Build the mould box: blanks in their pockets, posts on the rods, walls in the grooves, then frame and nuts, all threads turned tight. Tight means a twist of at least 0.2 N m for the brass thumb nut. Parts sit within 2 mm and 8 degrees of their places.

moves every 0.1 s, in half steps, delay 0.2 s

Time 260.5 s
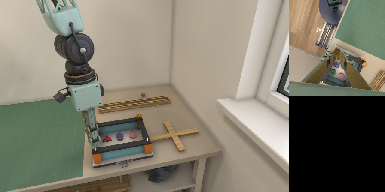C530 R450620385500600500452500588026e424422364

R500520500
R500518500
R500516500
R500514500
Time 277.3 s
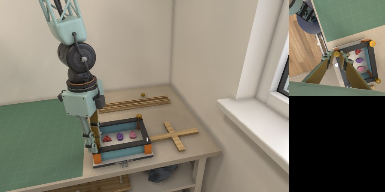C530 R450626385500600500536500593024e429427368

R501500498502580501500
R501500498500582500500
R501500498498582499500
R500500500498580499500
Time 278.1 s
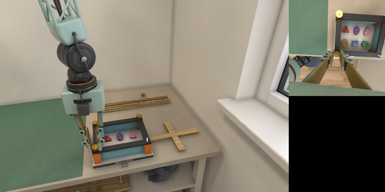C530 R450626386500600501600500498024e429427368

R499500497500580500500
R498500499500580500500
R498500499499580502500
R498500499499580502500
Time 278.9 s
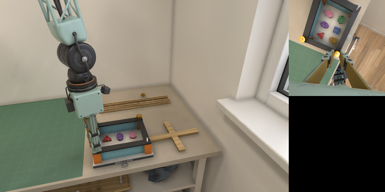C530 R450626385500600500533500406024e429427368

R498500499499580502500
R498500499500580500500
R498500499500580500500
R498500499499580502500
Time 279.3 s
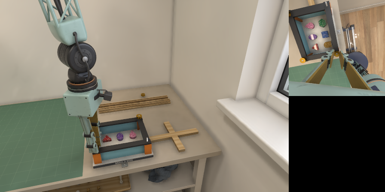C530 R450626385501600500472500404024e429427368

R498500499501580503500
R498500499500580500500
R498500499498578499500
R497500501500580500500
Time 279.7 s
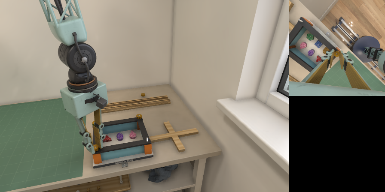C530 R450626385500600500422500437024e429427368

R497500501502580501500
R500500500502580501500
R500500500497578501500
R500500500500578500500
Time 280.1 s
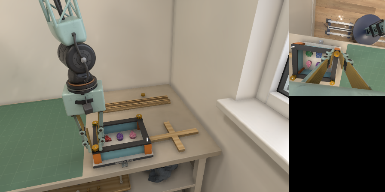C530 R450626385500600500400500494024e429427368

R499500502500580500500
R500500500500574500500
R500500500500554500500
R500500500500532500510
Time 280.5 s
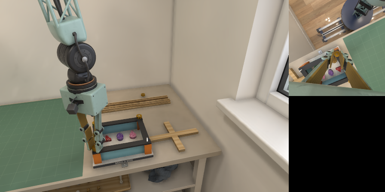C530 R450627385500600500413500550024e429427368

R500500500500514500509
hold
hold
hold
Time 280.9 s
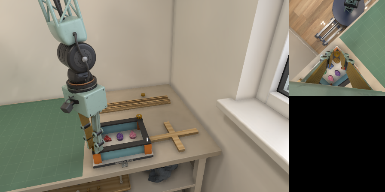C530 R450627385500600500422500563033e429427368

hold
R500500500500466500500
R500500500500432500500
R500500500500420500500
R500500500500420500500
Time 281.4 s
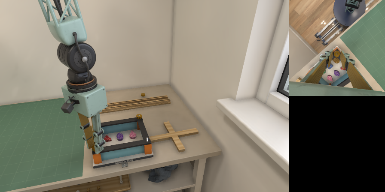C530 R450627385500600500412500548033e429427368

R500500500500418500500
R500500500500418500500
R500500500500420500500
R500500500500420500500
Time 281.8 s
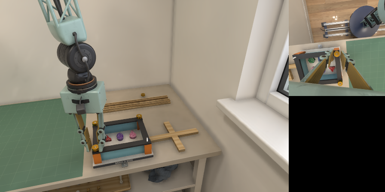C530 R450627385500600500401500488033e429427368

R500500500500420500500
R500500500500420500500
R500500500500420500500
R500500500500420500500
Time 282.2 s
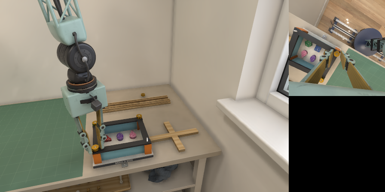C530 R450627385500600500426500433033e429427368

R500500500500420500500
R500500500500420500500
R500500500500420500500
R500500500500420500500
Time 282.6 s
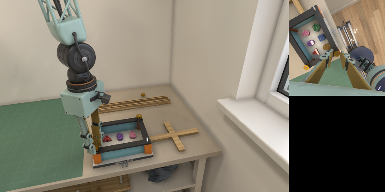C530 R450627385500600500478500402033e429427368

R500500500500420500500
R500500500500420500500
R500500500500420500500
R500500500500420500500
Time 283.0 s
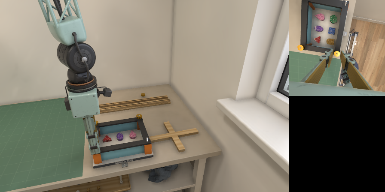C530 R450627385500600500538500408033e429427368

R500500500500420500500
R500500500500420500500
R500500500500420500500
R500500500500420500500
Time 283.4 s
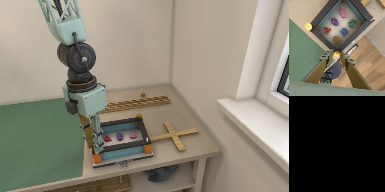C530 R450627385500600500585500447033e429427368

R500500500500420500500
R500500500500420500500
R500500500500420500500
R500500500500420500500
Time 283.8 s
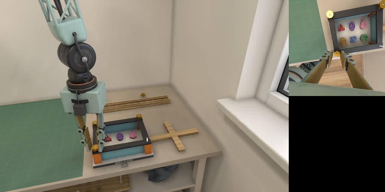C530 R450626385500600500600500505033e429427368

R500500500500420500500
R500500500500420500500
R500500500500420500500
R500500500500420500500
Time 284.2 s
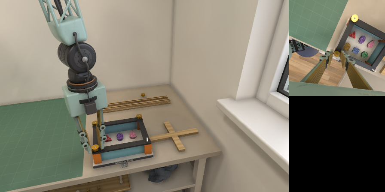C530 R450626385500600500579500562033e429427368

R500500500500420500500
R500500500500420500500
R500500500500422500500
R500500500500440500500
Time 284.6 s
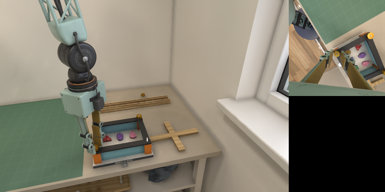C530 R450626385500600500528500596033e429427368

R500500500500466500467
R500500500500494500500
R500500500500518500500
R501500498500546500500
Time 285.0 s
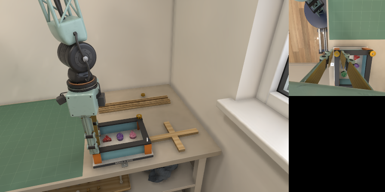C530 R450626385500600500491500600032e429427368

R500500500500568500500
R500500500500578500500
R500500500500582500500
R500500500500580500500
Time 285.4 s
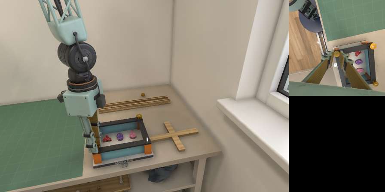C530 R450627385500600500529500596024e429427368

R500500500500580500500
R500500500500580500500
R500500500500580500500
R500500500500578500500
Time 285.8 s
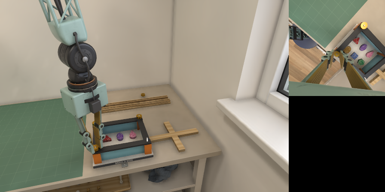C530 R450627385500600500579500561024e429427368

R498500499500578500500
R498500499500580500500
R498500499500580500500
R498500499500580500500
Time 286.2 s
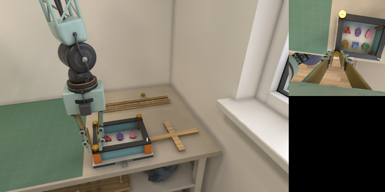C530 R450627385500600500600500505024e429427368

R498500499500580500500
R498500499498578499500
R498500499500578500500
R498500499500582500500
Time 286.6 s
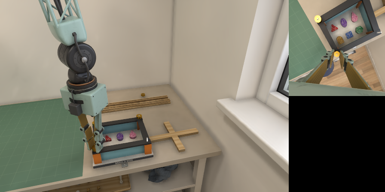C530 R450627385500600500585500447024e429427368

R498500499499580502500
R498500499499578502500
R498500499500580500500
R498500499500580500500
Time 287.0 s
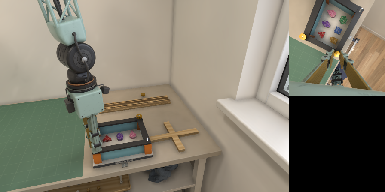C530 R450627385500600500540500408024e429427368

R498500499499580502500
R498500499499580502500
R498500499500580500500
R498500499500578500500
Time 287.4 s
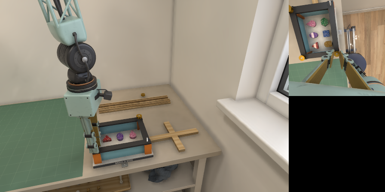C530 R450627385500600500479500402024e429427368

R498500499500578500500
R498500499500580500500
R498500499500580500500
R498500499500580500500
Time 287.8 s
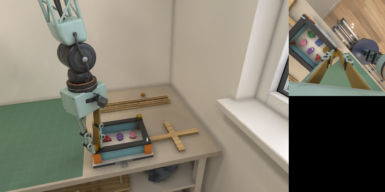C530 R450627385500600500427500431024e429427368

R500500500500580500500
R500500500500578500500
R500500500500578500500
R500500500500580500500
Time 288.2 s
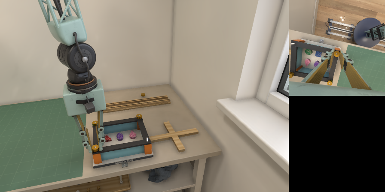C530 R450627385500600500401500485024e429427368

R500500500500580500500
R500500500500574500500
R500500500500554500500
R500500500500532500510
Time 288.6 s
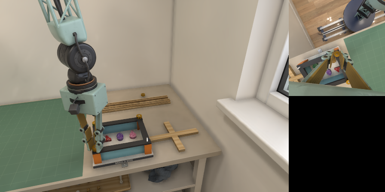C530 R450627385500600500410500544024e429427368

R500500500500516500509
hold
hold
hold
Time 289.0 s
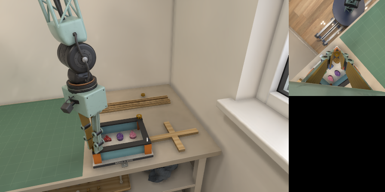C530 R450627385500600500422500563034e429427368

hold
R500500500500464500500
R500500500500430500500
R500500500500418500500
R500500500500418500500
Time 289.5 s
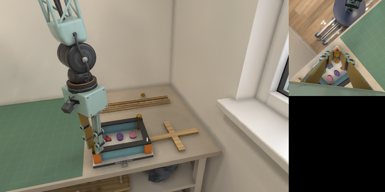C530 R450627385500600500412500547033e429427368

R500500500500420500500
R500500500500420500500
R500500500500418500500
R500500500500418500500
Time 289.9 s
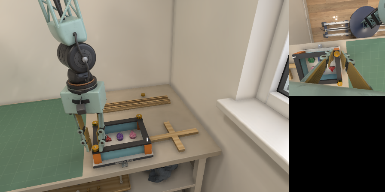C530 R450627385500600500401500487033e429427368

R500500500500418500500
R500500500500420500500
R500500500500420500500
R500500500500418500500
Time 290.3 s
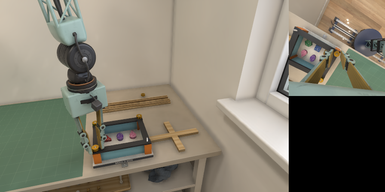C530 R450627385500600500427500432033e429427368

R500500500500418500500
R500500500500420500500
R500500500500420500500
R500500500500418500500
